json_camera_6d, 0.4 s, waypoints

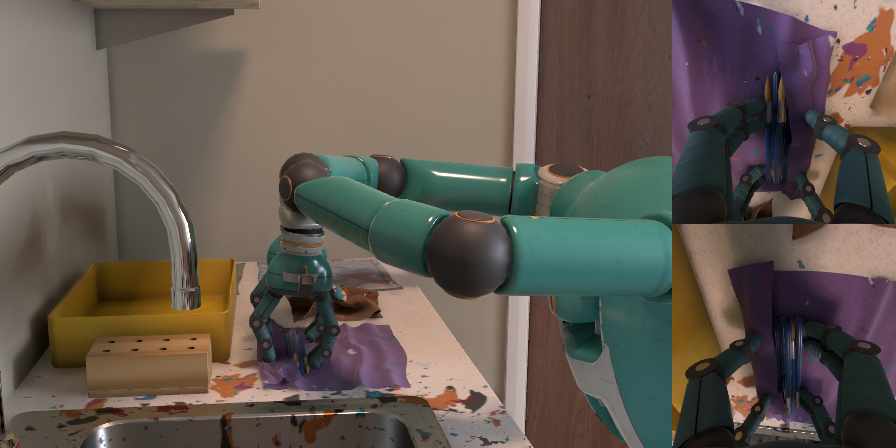R -69 160 1269, -10 98 16, 99 8 13, 48, tips 0 -35 146, 12 31 147, -12 31 147. L -60 181 1162, -9 98 18, -99 -6 -12, 46, tips 0 33 146, 12 -30 147, -12 -29 147. Base. Camera 412, -1 -98 -18
{"right": {"position": [-0.069, 0.160, 1.269], "rotation": [-0.114, -0.176, 0.978, 0.989, 0.077, 0.129], "gripper": 0.048, "thumb": [0.000, -0.035, 0.146], "index": [0.012, 0.031, 0.147], "middle": [-0.012, 0.031, 0.147]}, "left": {"position": [-0.060, 0.181, 1.162], "rotation": [0.105, 0.188, -0.977, -0.991, -0.065, -0.119], "gripper": 0.046, "thumb": [0.000, 0.033, 0.146], "index": [0.012, -0.030, 0.147], "middle": [-0.012, -0.029, 0.147]}, "base": [0.000, 0.000, 0.000]}

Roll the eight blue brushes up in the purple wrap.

{"right": {"position": [-0.069, 0.161, 1.270], "rotation": [-0.115, -0.177, 0.978, 0.989, 0.073, 0.129], "gripper": 0.046, "thumb": [0.000, -0.033, 0.146], "index": [0.012, 0.031, 0.147], "middle": [-0.012, 0.032, 0.147]}, "left": {"position": [-0.060, 0.182, 1.163], "rotation": [0.105, 0.188, -0.977, -0.991, -0.063, -0.119], "gripper": 0.045, "thumb": [0.000, 0.032, 0.146], "index": [0.012, -0.030, 0.147], "middle": [-0.012, -0.030, 0.147]}, "base": [0.000, 0.000, 0.000]}
